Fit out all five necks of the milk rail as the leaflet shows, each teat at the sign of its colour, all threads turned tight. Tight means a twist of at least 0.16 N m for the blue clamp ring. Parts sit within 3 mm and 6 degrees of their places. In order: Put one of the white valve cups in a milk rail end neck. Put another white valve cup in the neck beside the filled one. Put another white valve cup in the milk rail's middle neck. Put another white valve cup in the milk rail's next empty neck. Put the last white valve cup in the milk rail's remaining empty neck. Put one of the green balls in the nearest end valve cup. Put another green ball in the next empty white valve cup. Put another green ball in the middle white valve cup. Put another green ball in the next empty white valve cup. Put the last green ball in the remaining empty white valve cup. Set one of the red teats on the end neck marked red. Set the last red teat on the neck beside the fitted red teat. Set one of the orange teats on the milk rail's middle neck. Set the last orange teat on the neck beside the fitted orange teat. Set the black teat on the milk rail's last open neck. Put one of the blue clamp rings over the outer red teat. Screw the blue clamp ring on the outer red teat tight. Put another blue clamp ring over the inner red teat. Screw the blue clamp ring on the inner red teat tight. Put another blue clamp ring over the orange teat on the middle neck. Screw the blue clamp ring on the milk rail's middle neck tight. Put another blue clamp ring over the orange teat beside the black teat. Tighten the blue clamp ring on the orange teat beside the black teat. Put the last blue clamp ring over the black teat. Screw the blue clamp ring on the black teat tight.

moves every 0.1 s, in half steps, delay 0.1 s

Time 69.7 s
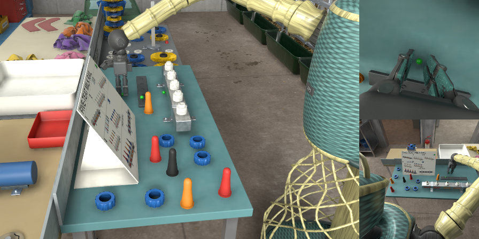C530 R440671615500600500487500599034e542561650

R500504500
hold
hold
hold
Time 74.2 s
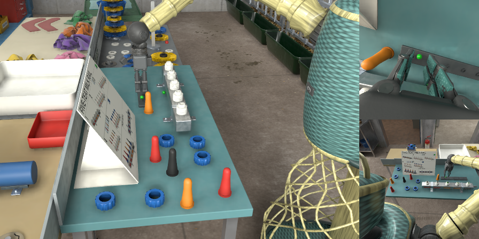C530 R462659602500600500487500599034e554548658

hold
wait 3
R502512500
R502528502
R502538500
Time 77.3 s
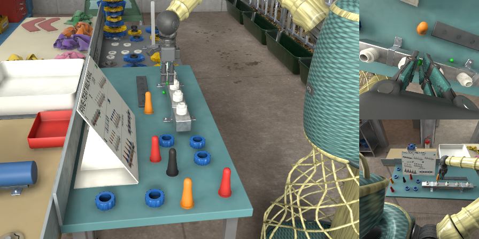C530 R495643581499600500487500599012e568533662

R545518470e495498494
R521528484e487506495
R508524495
R502512498
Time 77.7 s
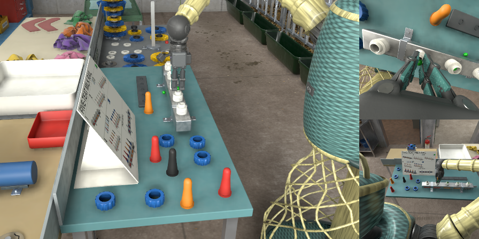C530 R502647577500600500487500599012e567533661

hold
hold
R502500500
hold
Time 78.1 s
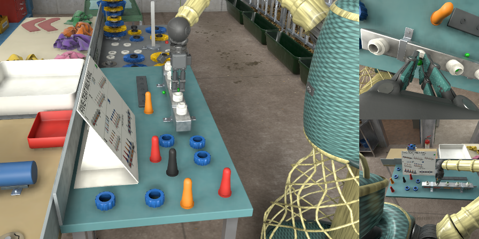C530 R502648577500600500487500599012e567533661

R500500500
hold
R500500498500500500522
hold
hold
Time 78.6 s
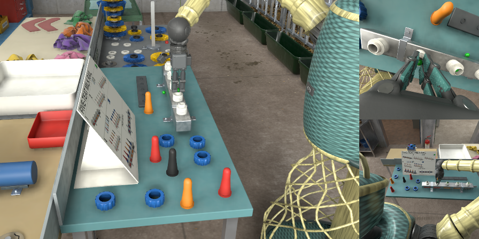C530 R502648577500600500487500599023e567533661

hold
R500496500
R500492500500498500500
R498486502500494500500
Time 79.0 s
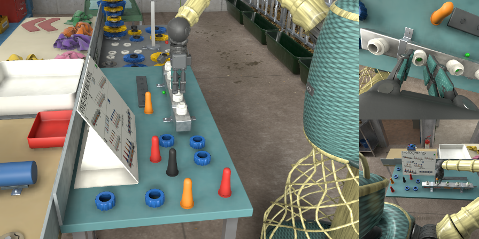C530 R502647577500600500487500599034e567533661

R495482509500488500500
R490480519500478500500
R485482532500466500500e518514522
R478484542500454500500e521524530
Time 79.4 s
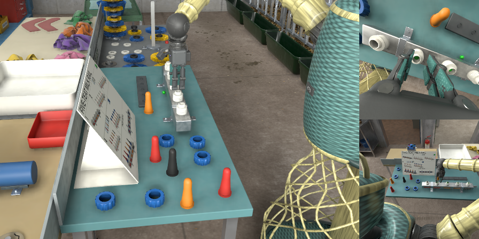C530 R499643581500600500470500595034e570534664

R474488549500444500500e521528530
R473490553500434500500e521528530
R471490555500426502500e519528528
R469490555500422502500e516528525
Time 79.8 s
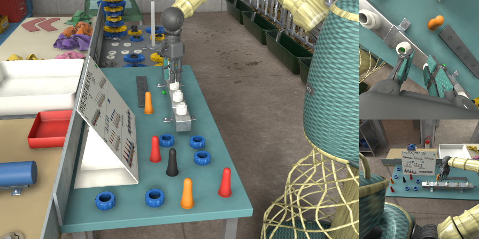C530 R494641591500600499434501575034e575541671

R471490555502420500500e514528523
R471490553502420500500e514528521
R471492553500422502500
R473492551500420502500
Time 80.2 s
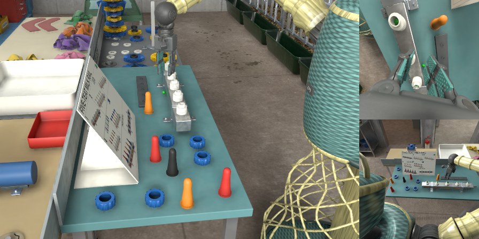C530 R488639604501600500403501523034e578547676

R476490546500420500500e507520513
R480496540502420500500e505524514
R481504534500420502500
R485514530500420502500
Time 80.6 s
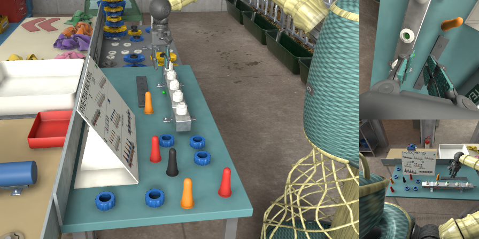C530 R482638615500600500410500456034e580552679

R486524525500422500500
R488538521502422500500e492526505
R492550517500420502500e493534507
R495554513500424500500e492528505
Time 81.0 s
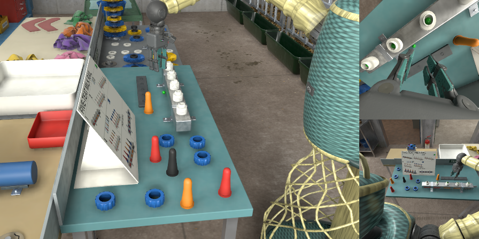C530 R479645620500600500445500417034e579557680

R497552508500428500500e490524501
R498546502500438502500e492520501
R500540500500448502500e492520501
R500532500500460500500
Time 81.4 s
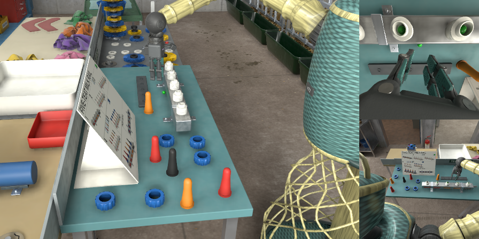C530 R478656621500600500493500400034e576562680

R500526500500472500500
R500518498500482500500
R502512498
R500506498
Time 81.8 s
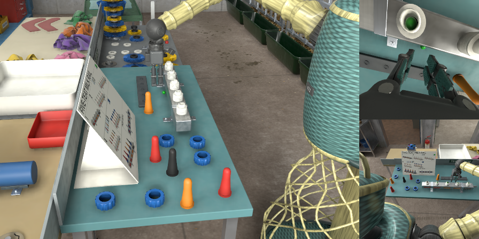C530 R478661622501600500513500401034e575563679

R500504500
hold
hold
hold
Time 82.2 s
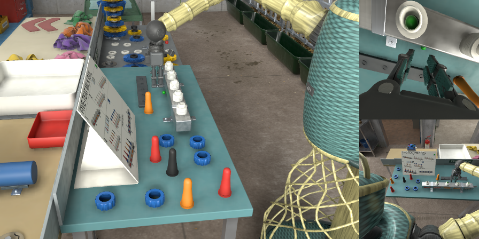C530 R478662622500600500513500401034e575564679

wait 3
R506504497500500498492
R510510495501500494500
R510518497501500492500
R508526497501500494500
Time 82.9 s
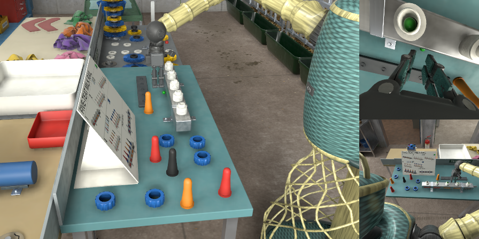C530 R480664621503600501513500401026e574564679

R508530497500500496500
R504530498
R502524498
R502516498500500500486e496512500
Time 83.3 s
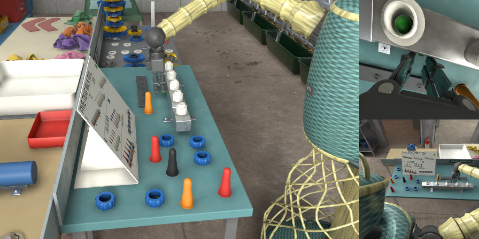C530 R481670621506600500513500401026e572565678

R502508500
hold
hold
hold
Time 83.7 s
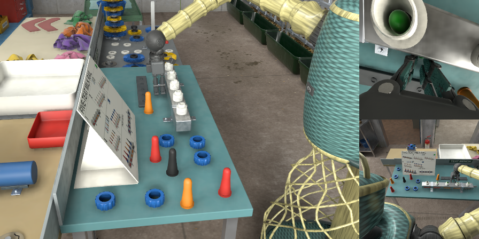C530 R481672621506600500513500401015e572567678

R500498498502498500496
hold
R500498498500500500500
hold
hold
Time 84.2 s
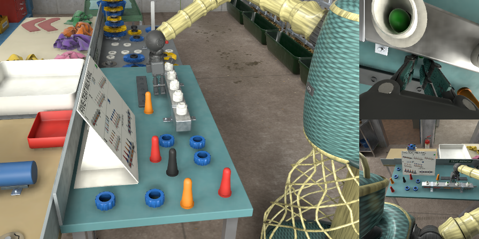C530 R481672621506600501513500401015e571566678

R500494498
R500484498
R502470498500502500500
R502456500500508500500
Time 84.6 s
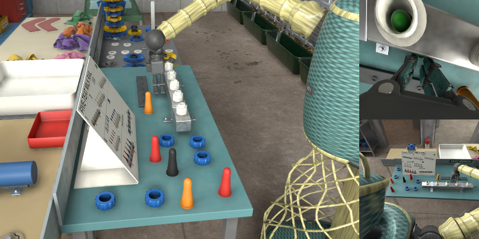C530 R481670621506600501513500401015e572565678

R500442500500518500500
R500432496500528500500e519482506
R503432490500540500500e519482506
R508436481502554500500e514478503
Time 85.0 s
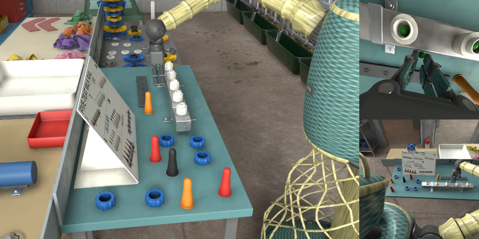C530 R481657621506600499496500400015e576561679

R513444469502566500500
R518454454500572502500
R523462444500578502500
R526470435502580500500e497472488
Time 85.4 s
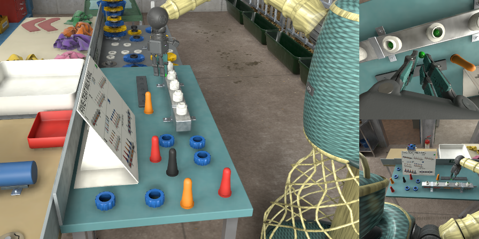C530 R484645613503600498447500415015e578554679

R528478429502580500500e491474485
R530486429502580500500e488468481
R530490429500582500500e486468479
R531496427500582500500e482468476
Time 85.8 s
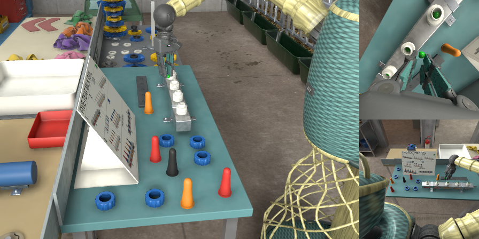C530 R490641598501600498408500461015e576547674

R530500429502580500500e477466470
R530500429502580500500e475462464
R529502427500580500500e472462460
R529502427500580500500e470460455
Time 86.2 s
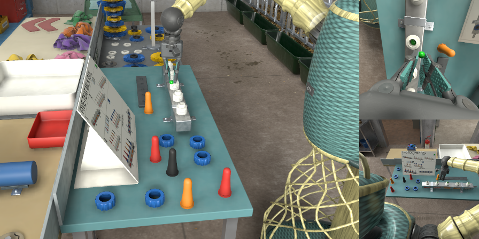C530 R497641582499600499402500522015e570539666

R530502429502580498500e467458451
R530504429502576498500e467458447
R530506431500568498500e467462445
R528506433500558500500e469468447
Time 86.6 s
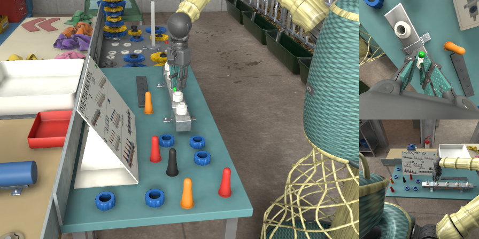C530 R504642566500600500431500572015e562530654

R525508441500544500500
R522510452500532498500
R515512464498518498500
R510516475498508500500
